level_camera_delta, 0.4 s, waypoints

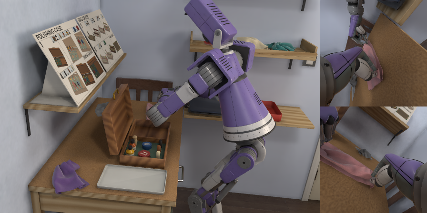R 38 797 1918, -49 87 -1, -87 -49 -2, 0, tips 15 41 123, 17 55 124, 7 45 65, -10 42 58. L 47 797 1729, -50 87 -3, 7 0 -100, 0, tips 13 -41 123, 17 -54 124, 6 -44 66, -10 -41 58. Base. Camera 826, 2 39 92, 100 -5 0

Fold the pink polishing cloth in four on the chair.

R499499501500500500506t500490502i498508502m499499508r500498508 L500500500500500500506t502509502i499493501m500500506r500501508 B500500500
